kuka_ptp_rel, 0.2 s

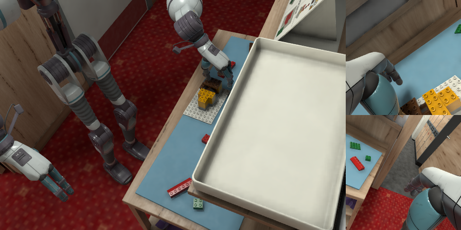R joints -32 66 30 136 49 -63 34, 427 -436 249, 1 1 -100, 100 1 1, 119, tips 21 -14 152, 30 130 154, 6 130 155. L joints 19 51 -35 123 14 -72 57, 555 257 113, 9 0 -100, -99 -11 -9, 51, tips 20 -9 153, 21 -106 154, 8 -54 93. Torso joints 568. Base. Camera 1047 -470 1096, -44 40 -80, 78 62 -12

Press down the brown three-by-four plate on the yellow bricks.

R: PTP_REL {A1 0.18, A2 0.19, A3 -0.12, A4 -0.03, A5 0.01, A6 0.00, A7 0.16}
L: PTP_REL {A1 -0.24, A2 -0.26, A3 -0.13, A4 -0.70, A5 -0.45, A6 0.72, A7 -0.02}
L: GRIP(50.3)
